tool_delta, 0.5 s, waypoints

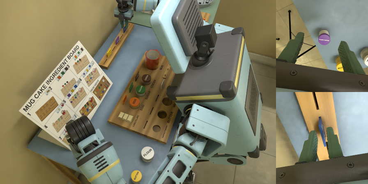R -96 878 1158, 0 100 0, 93 0 -36, 18. L -180 796 280, 0 100 0, 85 0 53, 64. Base. Camera 941, -1 81 58, 100 1 0

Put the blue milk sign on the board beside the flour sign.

R500500514501500501482 L500500501 B500500500
